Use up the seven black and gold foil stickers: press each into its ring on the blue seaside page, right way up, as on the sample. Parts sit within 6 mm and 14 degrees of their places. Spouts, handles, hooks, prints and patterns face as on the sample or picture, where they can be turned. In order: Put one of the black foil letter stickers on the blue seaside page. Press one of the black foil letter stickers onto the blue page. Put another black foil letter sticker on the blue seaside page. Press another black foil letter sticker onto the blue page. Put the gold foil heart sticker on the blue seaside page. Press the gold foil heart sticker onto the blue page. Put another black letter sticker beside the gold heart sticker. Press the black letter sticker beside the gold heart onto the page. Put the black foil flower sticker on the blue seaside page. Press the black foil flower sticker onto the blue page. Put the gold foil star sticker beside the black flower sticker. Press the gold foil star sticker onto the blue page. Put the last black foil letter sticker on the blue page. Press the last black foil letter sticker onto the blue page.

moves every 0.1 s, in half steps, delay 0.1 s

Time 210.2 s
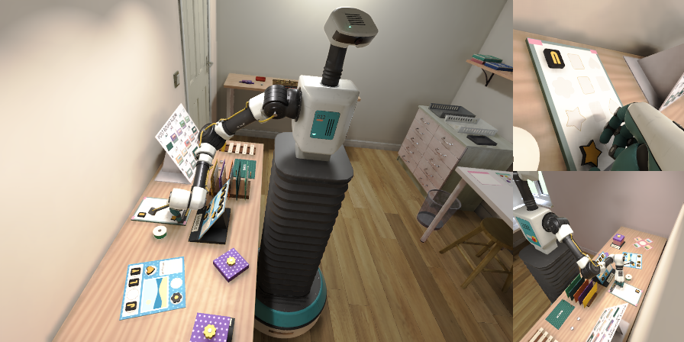C536 R431720456509599506447500585018t517524607i517569608m506544574r490540566l479539560e467641501

Rt500500499i500497499r500500499l500500499
Rt501500500i500501500r499500500l500500501
Rr499500500
Rr500500501
Rt500505500i500496500
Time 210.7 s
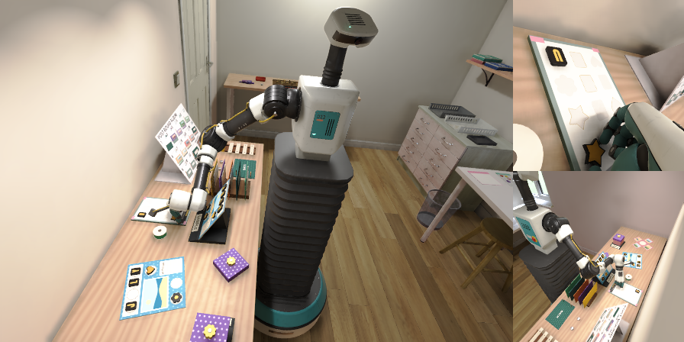C536 R431721455509599506447500585017t517525606i517569607m506544574r489540566l478539560e468642501

Rl501500500
hold
Rt500502500i500496500
Ri500496500
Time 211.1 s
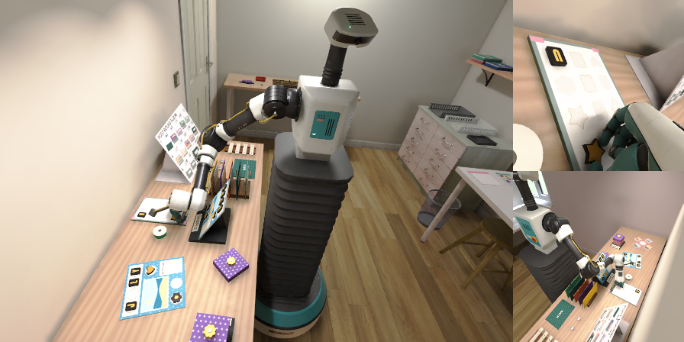C536 R431721455509599506447500585010t517529606i518565607m507543574r490540567l479539560e468642501

Rt500497500i501496500
Rt500496500i501495500
Rt500501499i500499499r500500499l500500499
Rt501507498i501495497m500500498r500500497l500500498
Rt501512496i501492495m500500497l500500497
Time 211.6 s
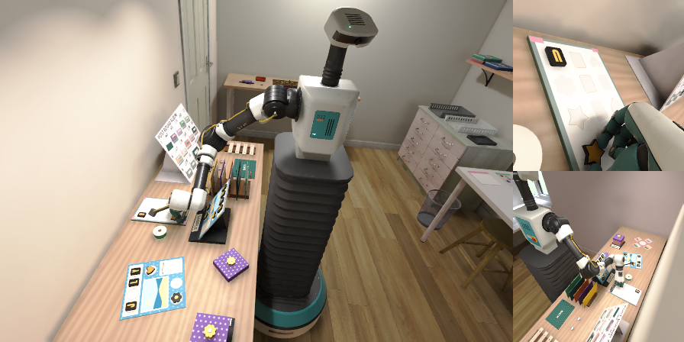C536 R431721456509599506447500585010t517527606i518561608m507543574r490540566l479539560e468642501

Rt501509497i501493497m500500497r500500497l501500497
R502498499t501505498i501495498m500500497r500500497
R502494499t500503498i501496498m500500497r500500497l501501497
R502490499m500500497r500500497
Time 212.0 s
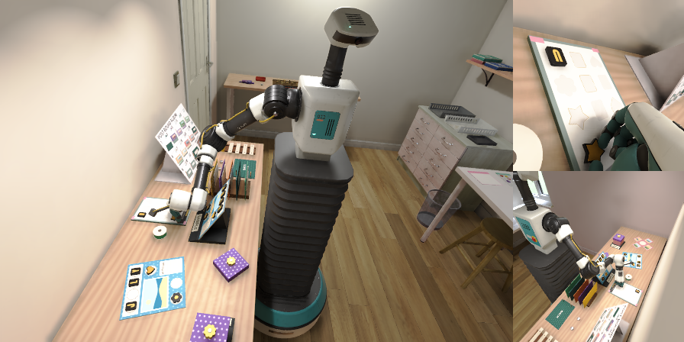C536 R431720455509599506447500585007t517531606i518562608m507544570r490540563l479539557e468642501

R502480499m500500497r500500497l500500498
R502470499t500502499m500500497r500500497l500500498
R502470499m500500497l500500498
R502482499m500500497r500501498l500501498
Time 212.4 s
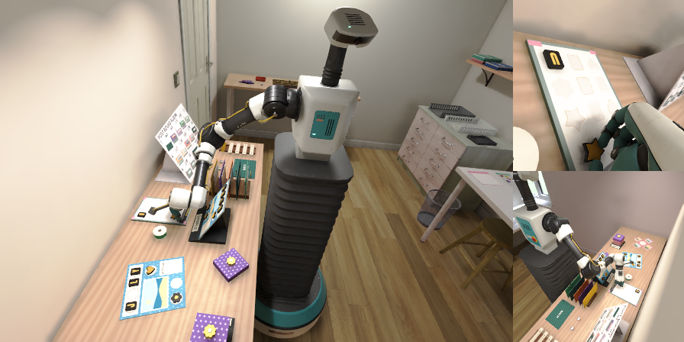C536 R431718455509599506447500585007t518531606i518562608m507544567r490540559l479539554e465638502

hold
R502496499
Rm500501499r499501499l500501499
R501494497500498500500
R499484487497490499500
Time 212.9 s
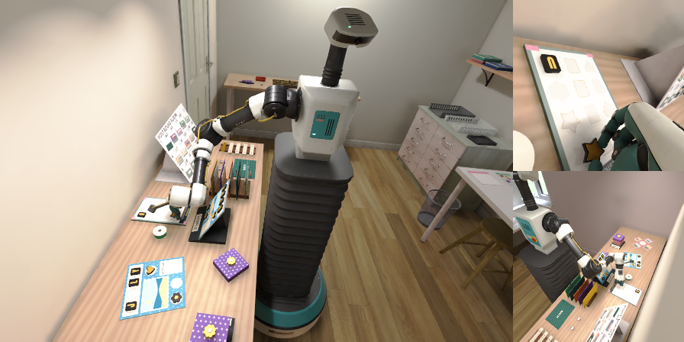C536 R431716455509599506447500585007t518531607i518562608m507544563r490541557l479541552e463636502

R500472474495482498500t499502498r500501499
R500464461494472496500
R500462451493466494500
R498464447493462494500
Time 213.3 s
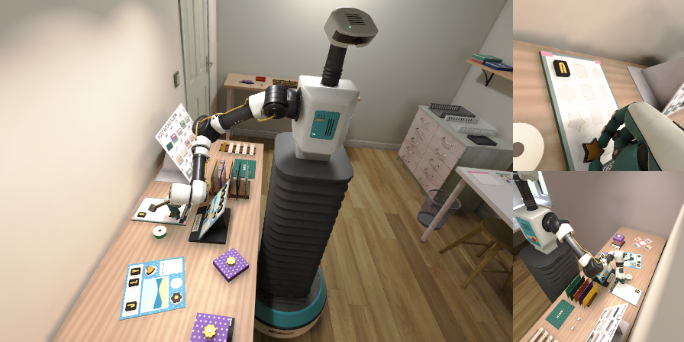C536 R431712451510599504438503578008t518531606i518562608m507545563r490542556l478541551e460631502

R498470447493460494500
R497478449493460494500
R497484449493460494500
R498488451495460493500
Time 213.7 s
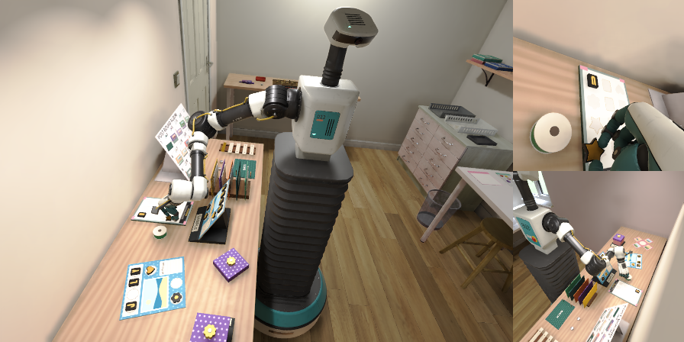C536 R430706441514599503419509558008t518531606i518562608m507545563r490542556l478541551e457626500

R497492454496460495500
R497498454496460495500
R497500454496460495500
R495502455499460496500
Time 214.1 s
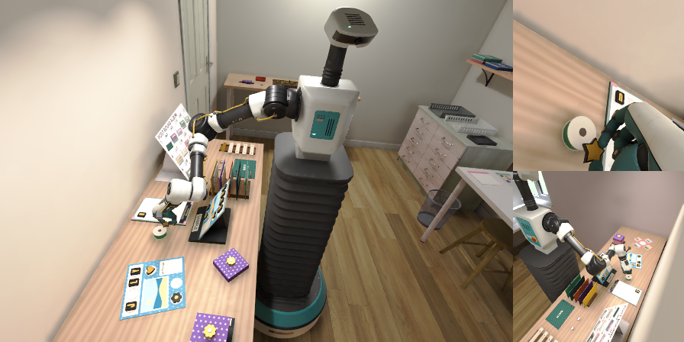C536 R429705432517598504407515533008t518531606i518562608m507545563r490542556l478541551e458629498

R495504455499460496500
R495506457499460496500
R494506459499460498500r500501500l500501500
R494508459499460498500
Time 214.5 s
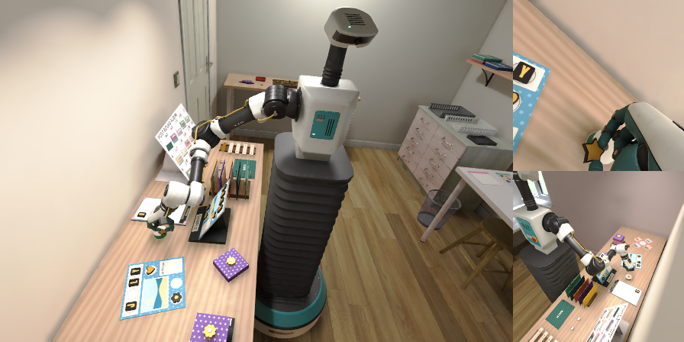C536 R427706423518598508402518506008t518531606i518562608m507545563r490542556l478541551e462636496

R496508458499460498500
R497508460499460498500
R498508462500460500500
R496508463500458500500
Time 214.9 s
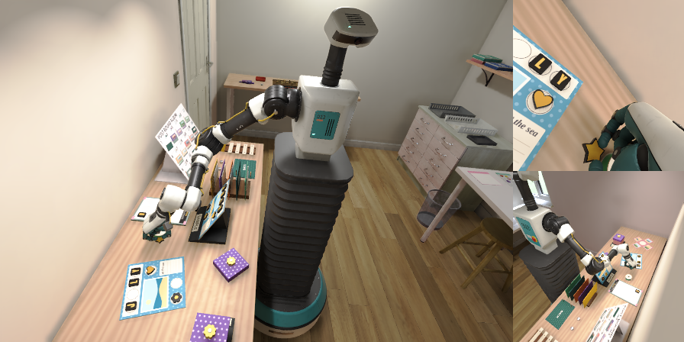C536 R426708415517598513404520479008t518531606i518562608m507545563r490543556l478542551e465641491

R497508465500458500500t500503498i501495498
R498506464498460501500t499502498
R501506465498460501500
R502506467500460500500
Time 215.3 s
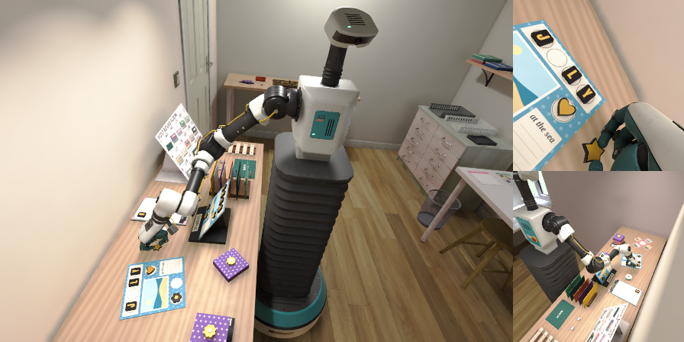C536 R425710408513598517414520453008t518531606i518562608m507545563r490543556l478542551e468645487

R503504469500460500500
R503504469498460501500
R503504471498460501500
R506502472499460503500
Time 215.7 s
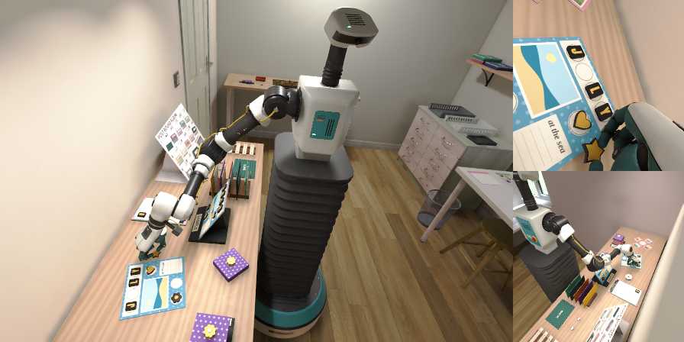C536 R424712402508598520431520431008t517531606i518562608m507545563r490543556l478542551e469647483

R508500473497460503500t500503498
R510500472496458501500t499502498
R511500474496458501500
R512498476496460501500
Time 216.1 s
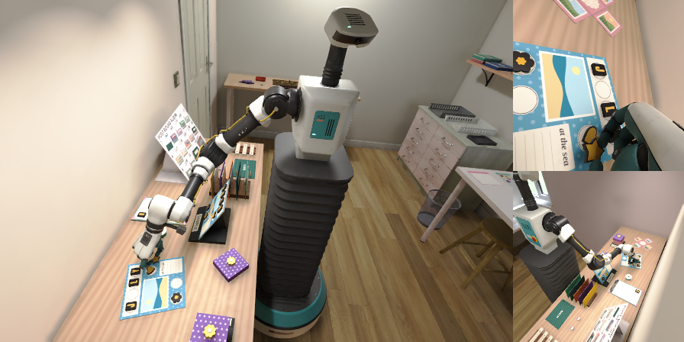C536 R425713396501598520452518414008t517531606i518562608m507545563r490543556l478542551e470647479

R513498478498460501500
R514496477496460501500
R517496478496460501500
R518498480496460501500
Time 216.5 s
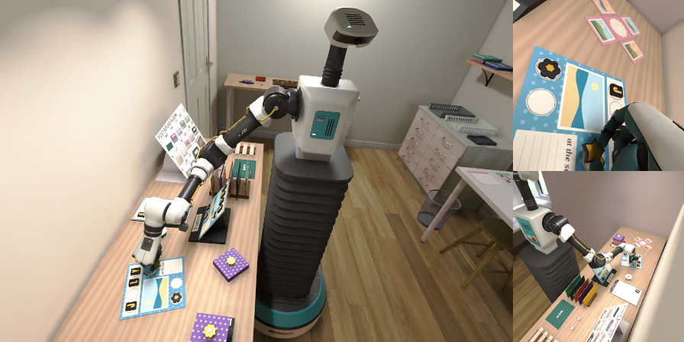C536 R427713391495598518478516404008t517531606i518562608m507545563r490543556l478542551e470647476

R519498482496460500500
R521498483496462500500
R521496483494462500500
R523496482494460500500
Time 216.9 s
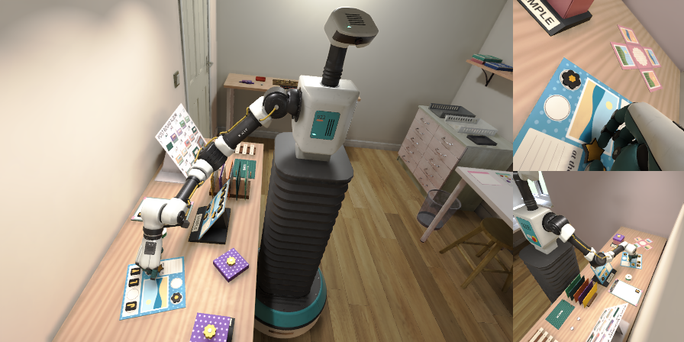C536 R430714387490599513505513401008t517531606i518562608m507545563r490543556l478542551e470647473

R524498484496460500500
R526500485496460500500
R526500485495460498500
R527500487495460498500
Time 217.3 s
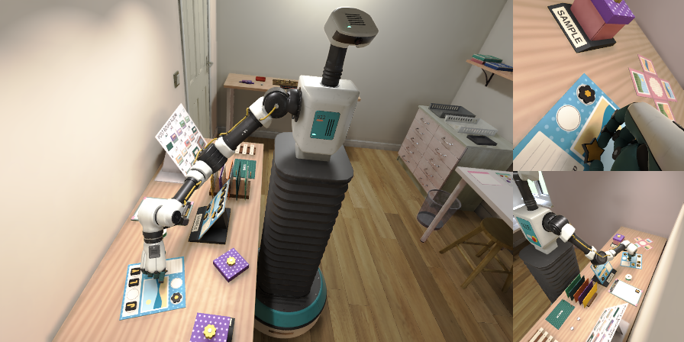C536 R434714383488599506532510406008t517531606i518562608m507545563r490543556l478542551e471647469

R529502486495460498500
R532504487495460498500
R532506489494460496500
R533508491494460496500
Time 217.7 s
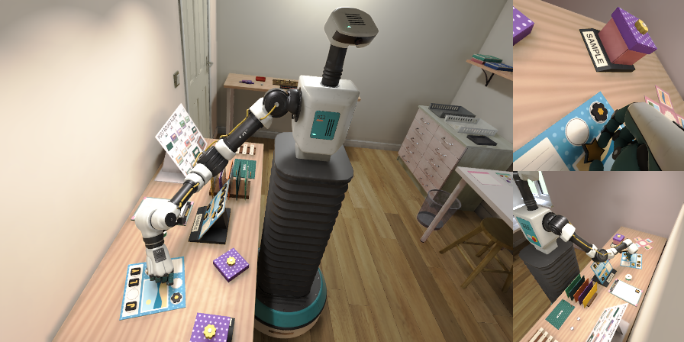C536 R440715380489599499557506418008t517531606i518562608m507545563r490543556l478542551e472646463

R533510491494462496500
R526508494497470497500
R520506496497478497500
R513502499499488498500
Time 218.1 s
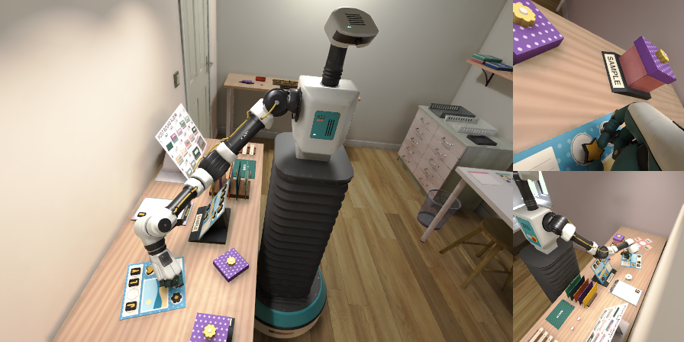C536 R446718377492599493576501435008t517531606i518562608m507545563r490543556l478542551e475646455

hold
R503496503500498500500
hold
R501494502
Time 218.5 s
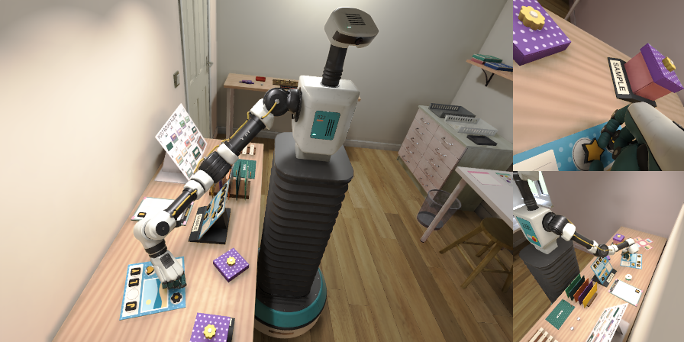C536 R447719377494599492579500439008t517531606i518562608m507545563r490543556l478542551e476645452

hold
R503500501500504500500
R503510503500510500500
R504514505500512500500
R503514503
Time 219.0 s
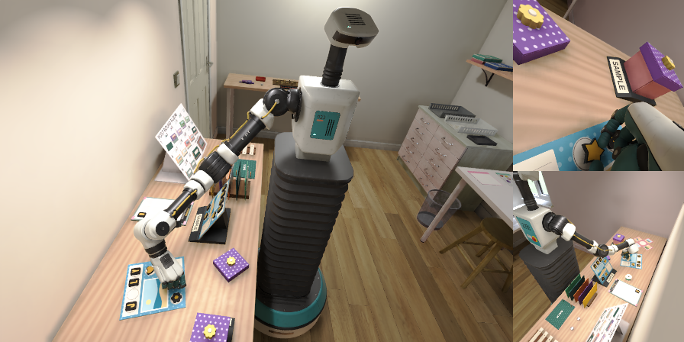C536 R447720377494599492578500437008t517531606i518562608m507545563r490543556l478542551e476645452

R503508501t500502499
hold
R503500503
Rt501504498i501493497
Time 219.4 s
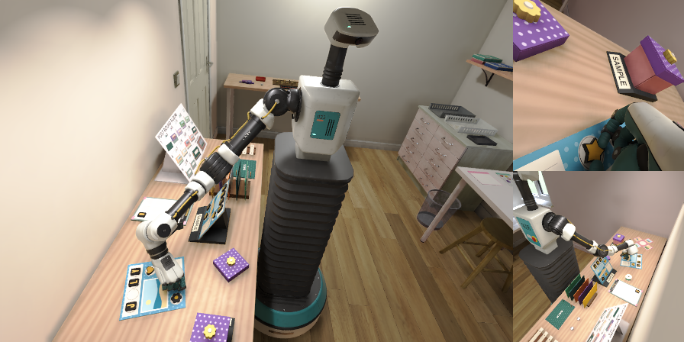C536 R447722377494599492576500435008t517531606i518562608m507545563r490543556l478542551e476646452

Rt501505497i501492496
Rt501504498i501494497
R503498503t500501499i500498499
R503496503t500499500i500501500
R501486504t500496500i500503500
R500478504t500494500i500505500
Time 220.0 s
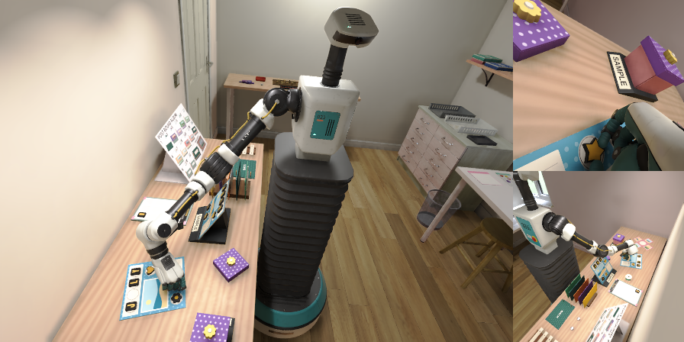C536 R447722377494599492576500435008t517531606i518563608m507545563r490543556l478542551e476646452

R492480518t500495501i499506500m500499505r500499502l501498502
R486488529m500498507r500498506l500499503
R485498528t500499500m500498508r500499505l500499504
R493504514m500500506r500499503l500499503
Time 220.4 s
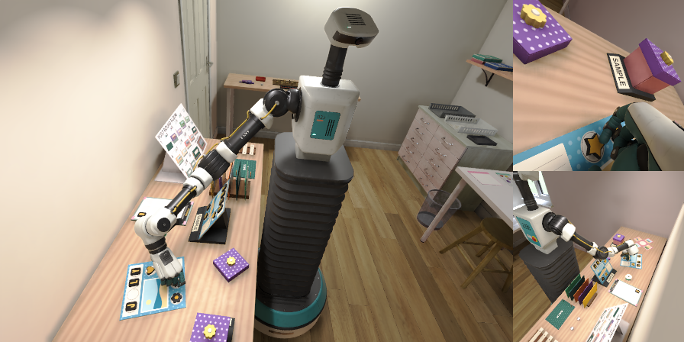C536 R445719381493599492576500435016t517525607i518569608m507543568r490541560l478541553e474646457

R500510504m500501504r500500502l501497504
R503512501r500500502l501498503
R503508503m500500502r500500502l501500504
Rr500500502l500500502
